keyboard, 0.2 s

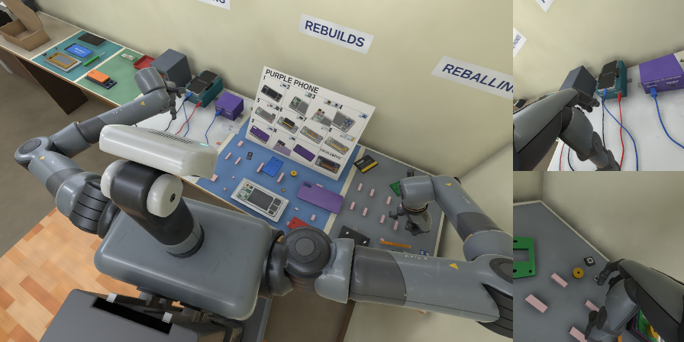R 510 812 294, -16 98 7, 87 18 -45, 30, tips 17 14 111, 27 77 111, 6 44 75, -13 40 67. L -315 701 734, 0 100 -1, 9 -1 -100, 96, tips 17 13 122, 29 -106 123, 6 -107 125, -18 -107 121. Base. Camera 843, 1 85 52, 100 -1 0

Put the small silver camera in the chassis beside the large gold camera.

R> d5 r5 s2 e1 l1 x12 thumb 0 6 0 index -1 -6 0
